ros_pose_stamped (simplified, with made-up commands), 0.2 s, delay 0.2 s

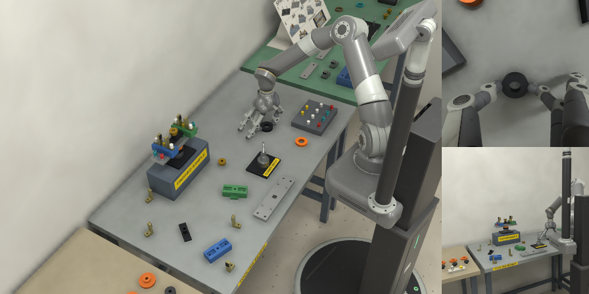R 613 -70 23, 0 0 -100, 32 95 0, 50, tips 0 -39 176, 30 110 169, 0 35 178, -30 115 165. Base. Camera -455 1213 1494, 53 -49 -69, -72 -69 -6
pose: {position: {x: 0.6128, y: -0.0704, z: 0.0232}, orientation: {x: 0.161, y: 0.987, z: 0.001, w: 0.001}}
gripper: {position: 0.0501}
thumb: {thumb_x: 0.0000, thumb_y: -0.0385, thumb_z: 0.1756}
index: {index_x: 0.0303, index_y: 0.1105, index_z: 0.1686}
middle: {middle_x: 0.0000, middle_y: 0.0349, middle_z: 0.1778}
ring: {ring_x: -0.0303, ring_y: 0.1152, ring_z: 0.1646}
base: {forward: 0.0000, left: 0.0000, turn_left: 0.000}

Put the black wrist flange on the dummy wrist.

pose: {position: {x: 0.6018, y: -0.0558, z: 0.0537}, orientation: {x: 0.161, y: 0.987, z: 0.002, w: 0.001}}
gripper: {position: 0.0356}
thumb: {thumb_x: 0.0000, thumb_y: -0.0226, thumb_z: 0.1717}
index: {index_x: 0.0303, index_y: 0.1064, index_z: 0.1711}
middle: {middle_x: 0.0000, middle_y: 0.0104, middle_z: 0.1708}
ring: {ring_x: -0.0303, ring_y: 0.1026, ring_z: 0.1730}
